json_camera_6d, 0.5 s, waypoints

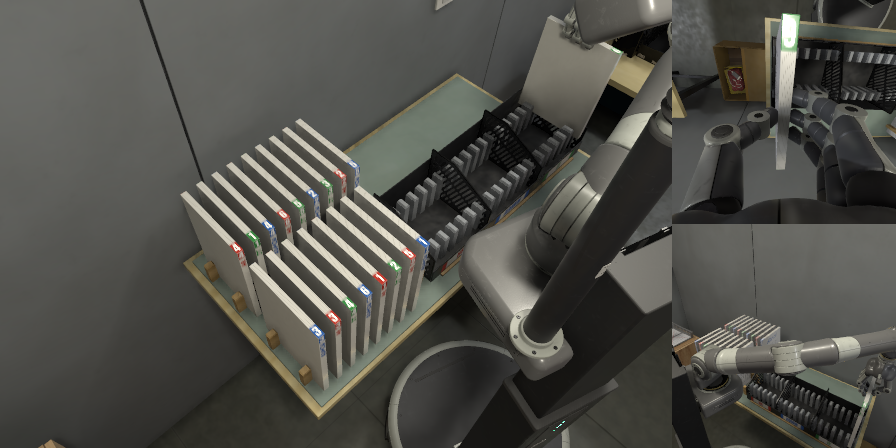R 644 -493 1407, -5 61 79, -73 52 -45, 10, tips 0 -18 175, 30 16 177, 0 15 178, -30 15 178. Base. Camera 1261, -2 -58 -82
{"arm": {"position": [0.644, -0.493, 1.407], "rotation": [0.681, 0.602, -0.417, -0.730, 0.518, -0.445], "gripper": 0.010, "thumb": [0.000, -0.018, 0.175], "index": [0.030, 0.016, 0.177], "middle": [0.000, 0.015, 0.178], "ring": [-0.030, 0.015, 0.178]}, "base": [0.000, 0.000, 0.000]}

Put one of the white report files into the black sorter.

{"arm": {"position": [0.644, -0.457, 1.457], "rotation": [0.681, 0.602, -0.417, -0.731, 0.518, -0.445], "gripper": 0.000, "thumb": [0.000, 0.001, 0.166], "index": [0.030, 0.006, 0.174], "middle": [0.000, 0.004, 0.174], "ring": [-0.030, 0.004, 0.174]}, "base": [0.000, 0.000, 0.000]}
